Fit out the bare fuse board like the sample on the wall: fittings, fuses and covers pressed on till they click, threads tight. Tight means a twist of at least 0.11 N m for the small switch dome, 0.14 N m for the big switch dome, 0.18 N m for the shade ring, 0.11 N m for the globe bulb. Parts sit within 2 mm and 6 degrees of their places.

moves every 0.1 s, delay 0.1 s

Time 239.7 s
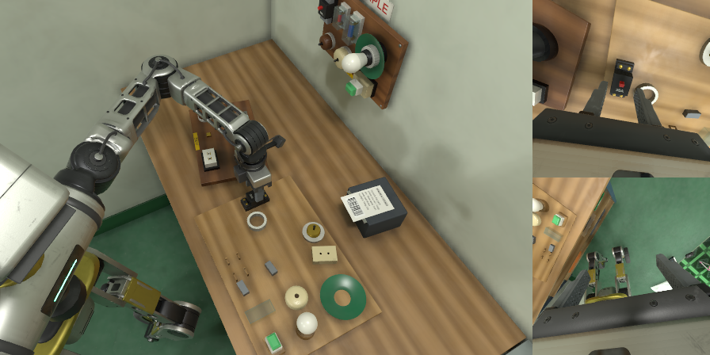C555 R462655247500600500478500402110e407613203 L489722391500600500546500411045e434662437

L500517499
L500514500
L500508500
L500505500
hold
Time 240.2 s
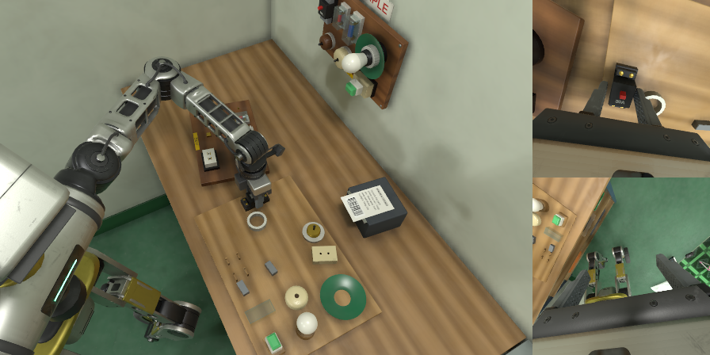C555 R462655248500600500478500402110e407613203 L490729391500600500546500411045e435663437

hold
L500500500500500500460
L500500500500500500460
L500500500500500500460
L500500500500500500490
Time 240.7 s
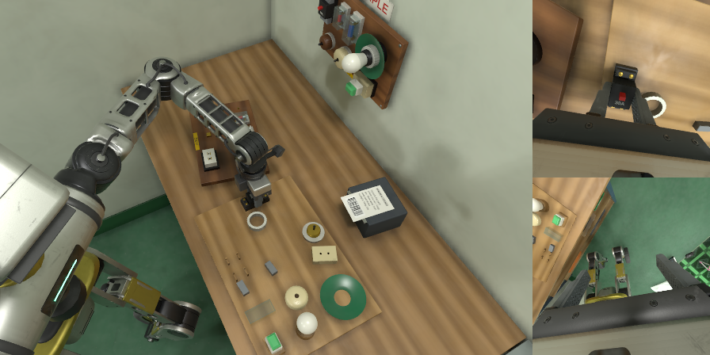C555 R462655248500600500478500402110e407613203 L490730391500600500546500411033e435663437

L500500500500500500490
L500500500500500500490
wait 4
L500491501
L500482502
L499474507
L497470515500501500500
L494471527500503500500
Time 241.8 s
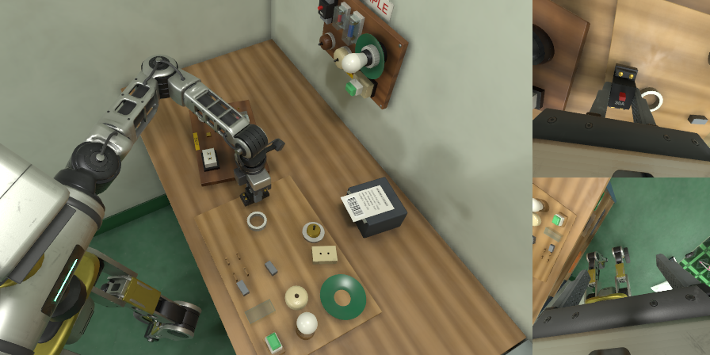C555 R462655247500600500478500402110e407613203 L489721393500600500545500411033e431659438

L492476539500503500500
L491484547500503500500
L490492550500504500500e470482502
L489497551500505500500e471487501
L489500551501504500500
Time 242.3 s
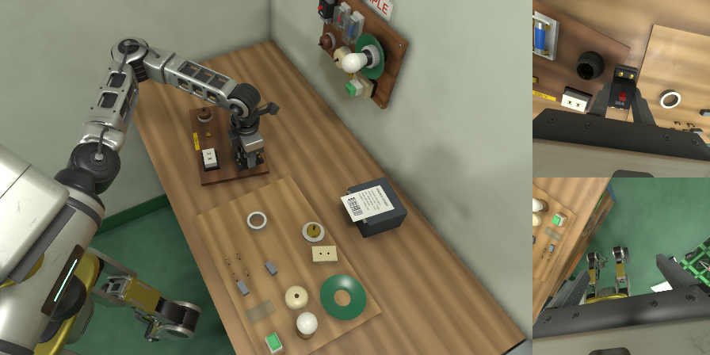C555 R462655247500600500478500402110e407613203 L484712417500600500539500408033e415649440

L489501551501504500500
L489501551500504500500
L489501551500504500500
L490501551501504500500
L490500551501505500500
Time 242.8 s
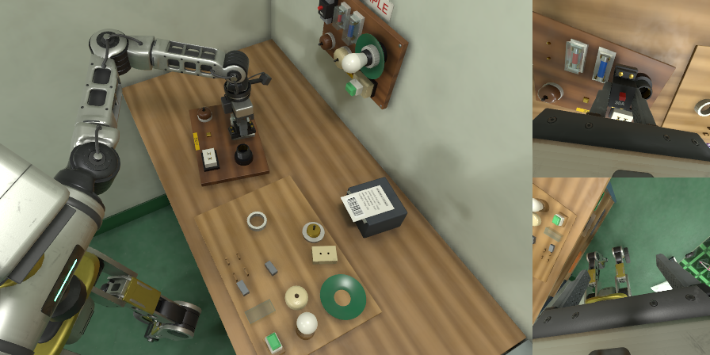C555 R462655248500600500478500402110e407613203 L479712445500600499532499405033e408645439

L489501550501505500500
L489503549501504500500e502506501
L490507547500504500500
L493514537500503500500
L496519525501502500500
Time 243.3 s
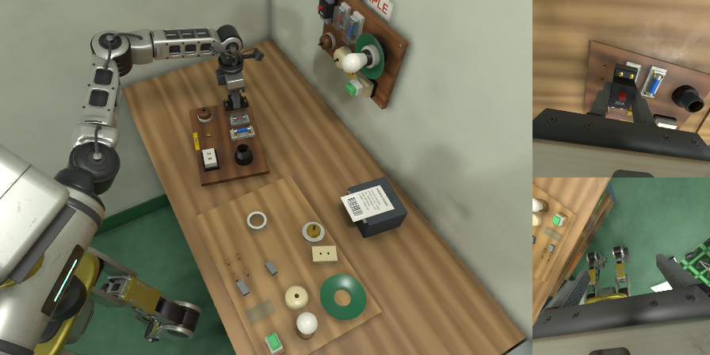C555 R462655248500600500478500402110e407613203 L473715472500600499524499403033e410648440

L498519513
L499516505
L500509501
hold
hold
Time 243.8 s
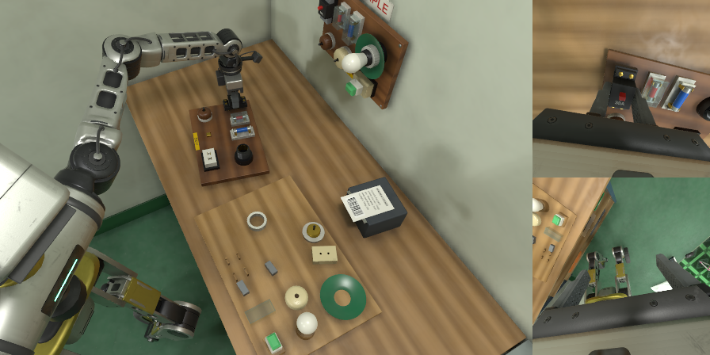C555 R462655248500600500478500402110e407613203 L472723477500600500523500403033e413650440

L500502499500501500500
L500505499
L500506499
L500504500
L500504500
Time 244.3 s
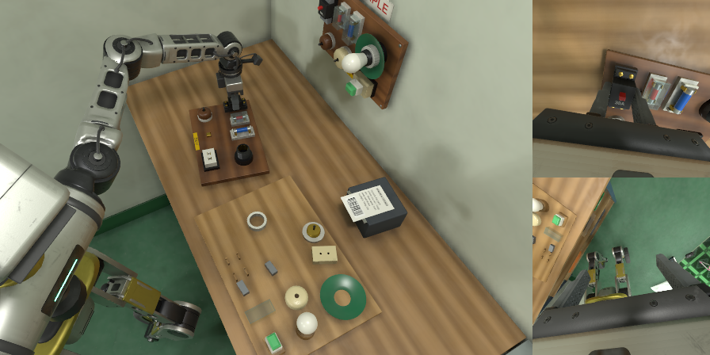C555 R462655248500600500478500402110e407613203 L472725477500600500522500402033e413650440

L500504500
L500505500
L501506500
L501506500
L501507500
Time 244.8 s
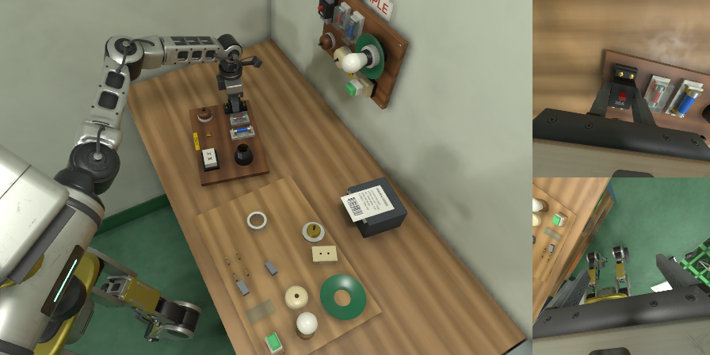C555 R462655247500600500478500402110e407613203 L472727477500600500522500403033e414651440

L501510500
L501512500
L501512500
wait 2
L501507500
L500503500
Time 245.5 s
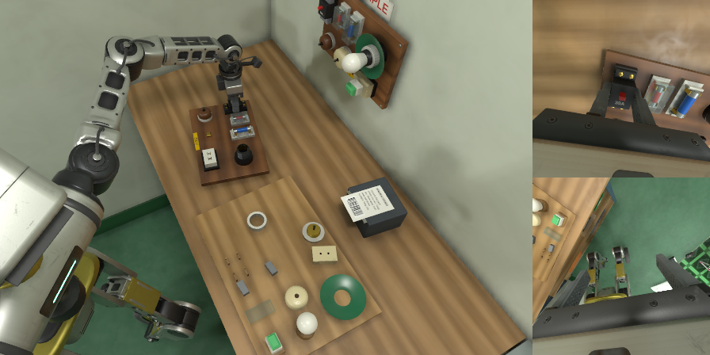C555 R462655247500600500478500402110e407613203 L472727477500600500523500403033e414651440

L500500500
L500498500
hold
hold
L500498500500501500510
